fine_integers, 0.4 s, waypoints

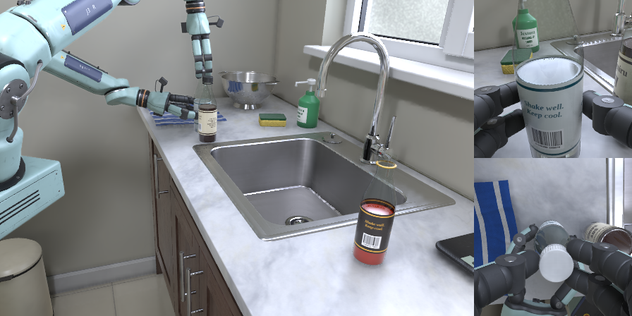R 785 -340 1105, 2 -10 -99, -89 -46 3, 23, tips 0 -23 175, 15 22 177, -15 22 177. L 780 -336 967, 29 -93 -22, -95 -30 0, 49, tips 0 36 176, 15 -36 178, -15 -36 178. Camera -421 -767 1335, 90 22 -39, 25 -97 3
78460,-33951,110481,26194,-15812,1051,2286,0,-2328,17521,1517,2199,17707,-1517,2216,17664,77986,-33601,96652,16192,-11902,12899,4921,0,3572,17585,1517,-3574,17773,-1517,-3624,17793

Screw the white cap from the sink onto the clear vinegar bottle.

78469,-34034,111548,26279,-15672,1027,3033,0,-2807,17506,1517,2781,17711,-1517,2779,17661,78132,-33618,96628,16289,-11824,12936,5051,0,3687,17509,1517,-3659,17761,-1517,-3707,17784
